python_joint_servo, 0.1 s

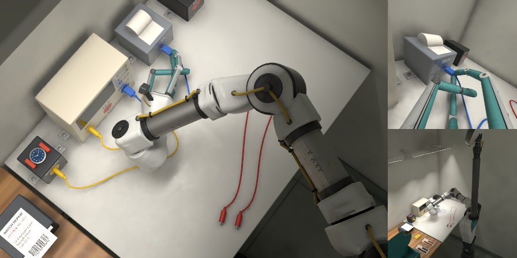R joints 98 33 -122 85 -148 102 44, 687 -440 888, 41 -87 -26, -91 -39 -14, 37, tips 0 54 154, 8 7 198, -7 7 197. Torso joints 303. Base. Camera 289 23 2263, 16 -23 -96, -82 -57 0
arm.servo_j([1.704, 0.583, -2.138, 1.480, -2.592, 1.779, 0.768])
arm.gripper.move(0.037)
arm.move_thumb(0.000, 0.054, 0.154)
arm.move_index(0.008, 0.007, 0.198)
arm.move_middle(-0.007, 0.007, 0.197)
torso.move(0.303)
base.move(0.000, 0.000, 0.000)

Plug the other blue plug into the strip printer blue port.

arm.servo_j([1.701, 0.573, -2.134, 1.456, -2.596, 1.764, 0.759])
arm.gripper.move(0.023)
arm.move_thumb(0.000, 0.053, 0.155)
arm.move_index(-0.006, 0.000, 0.193)
arm.move_middle(0.006, -0.001, 0.192)
